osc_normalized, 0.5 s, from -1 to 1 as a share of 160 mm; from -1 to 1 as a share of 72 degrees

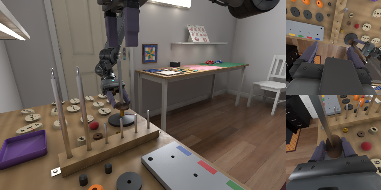R 455 -135 81, 1 84 -54, 100 0 0, 51. L 525 43 311, 0 0 -100, 0 -100 0, 94. Base. Camera 693 393 297, -52 -80 -31, -83 55 -2

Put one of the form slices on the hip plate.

[-0.001, -0.126, 0.021, 0.000, 0.000, 0.000, -0.40, -0.062, 0.046, 0.019, -0.003, -0.022, 0.090, -1.00, 0.000, 0.000, 0.000]
